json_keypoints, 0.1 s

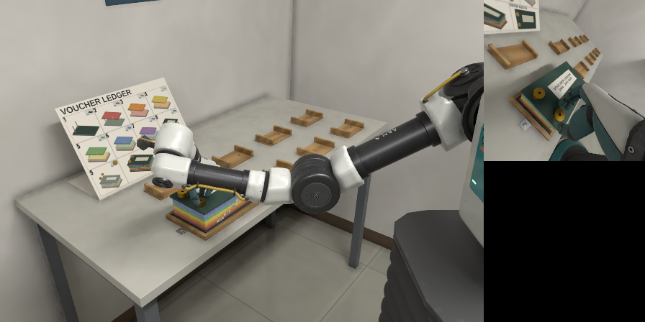R 568 -356 106, 0 1 -100, -40 -92 -1, 31, tips 9 25 124, 24 71 125, 6 71 125, -10 41 58, -22 41 53. Base. Camera 403 518 651, 6 -89 -45, -100 -5 -2
{"arm": {"points": [568.1, -357.4, 225.7, 578.5, -332.9, 105.9, 558.1, -379.8, 105.5], "thumb": [8.5, 24.6, 123.6], "index": [24.5, 70.8, 125.4], "middle": [6.3, 70.7, 125.4], "ring": [-10.2, 40.9, 57.8], "little": [-22.0, 40.9, 52.7]}, "base": [0.0, 0.0, 0.000]}

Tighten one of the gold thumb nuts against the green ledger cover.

{"arm": {"points": [577.4, -365.0, 235.0, 578.6, -337.0, 115.3, 575.7, -390.8, 114.8], "thumb": [13.1, 22.8, 124.0], "index": [24.6, 72.1, 125.4], "middle": [6.2, 72.1, 125.4], "ring": [-10.5, 40.0, 62.4], "little": [-21.0, 38.9, 57.7]}, "base": [-0.1, 0.1, 0.000]}
